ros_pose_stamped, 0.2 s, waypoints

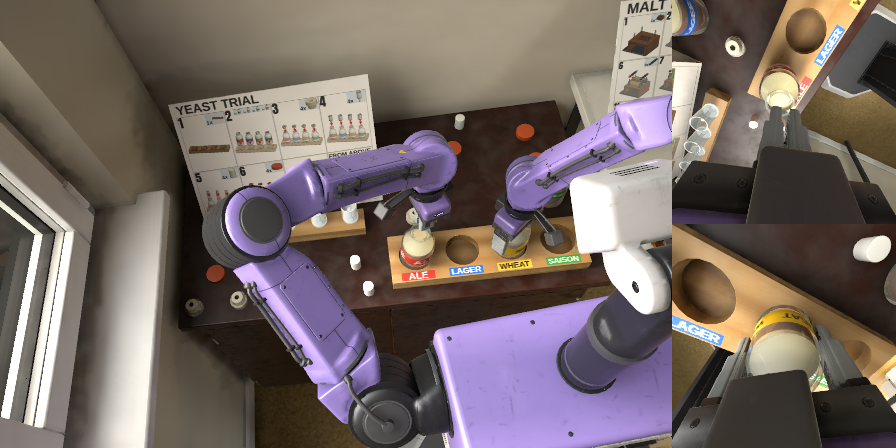R 405 -83 74, 0 0 -100, 55 -84 0, 68. L 414 101 202, 1 0 -100, -98 -21 -1, 7. Base. Camera -92 246 1193, 47 2 -88, -16 -98 -11
right_pose: {position: {x: 0.4047, y: -0.0826, z: 0.0744}, orientation: {x: 0.958, y: 0.285, z: -0.001, w: 0.001}}
right_gripper: {position: 0.0683}
left_pose: {position: {x: 0.4136, y: 0.1013, z: 0.2019}, orientation: {x: -0.778, y: 0.628, z: -0.006, w: 0.005}}
left_gripper: {position: 0.0075}
base: {forward: 0.0000, left: 0.0000, turn_left: 0.000}

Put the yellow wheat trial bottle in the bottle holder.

right_pose: {position: {x: 0.4014, y: -0.0841, z: 0.0664}, orientation: {x: 0.957, y: 0.288, z: 0.031, w: -0.015}}
right_gripper: {position: 0.0582}
left_pose: {position: {x: 0.4158, y: 0.1020, z: 0.2010}, orientation: {x: -0.778, y: 0.628, z: -0.005, w: 0.004}}
left_gripper: {position: 0.0088}
base: {forward: 0.0002, left: 0.0000, turn_left: 0.001}
